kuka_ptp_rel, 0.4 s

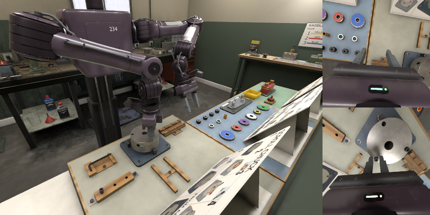R joints 95 10 -110 90 -71 4 124, 454 2 959, 0 0 -100, -72 70 0, 19. L joints 105 68 -120 130 -60 -31 -31, 451 255 1003, 47 3 -88, 7 -100 0, 60. Torso joints 817. Base. Camera 859 -283 1375, -67 55 -49, 63 77 1

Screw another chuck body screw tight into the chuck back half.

R: PTP_REL {A1 4.28, A2 -1.59, A3 -4.81, A4 1.06, A5 4.34, A6 3.88, A7 -33.06}
L: PTP_REL {A1 0.51, A2 0.14, A3 0.29, A4 0.29, A5 -0.72, A6 0.45, A7 0.39}
SET_torso({t1 -3.7})
